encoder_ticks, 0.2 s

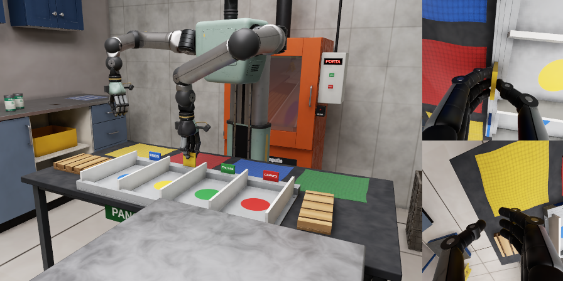R joints 111 79 -118 119 -82 0 40, 398 -422 191, 0 0 -100, 1 100 0, 24, tips 0 -22 145, 23 20 147, 0 20 146, -23 20 147. L joints 87 21 -114 110 -67 -5 13, 394 68 77, -9 -1 -100, 96 26 -9, 2, tips 0 12 144, 23 -7 147, 0 -7 146, -23 -7 146. Torso joints 819. Base. Camera 1297 973 460, -73 -64 -25, -66 75 1
3308,2951,706,3406,1119,2044,2499,24,0,-22,145,23,20,147,0,20,146,-23,20,147,3041,2286,756,3300,1287,1986,2193,2,0,12,144,23,-7,147,0,-7,146,-23,-7,146,819,0,0,2048

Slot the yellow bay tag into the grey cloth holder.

3308,2951,706,3406,1119,2044,2499,24,0,-22,145,23,20,147,0,20,146,-23,20,147,3037,2285,754,3296,1290,1983,2191,0,0,-19,125,23,12,137,0,10,138,-23,10,137,819,0,0,2048
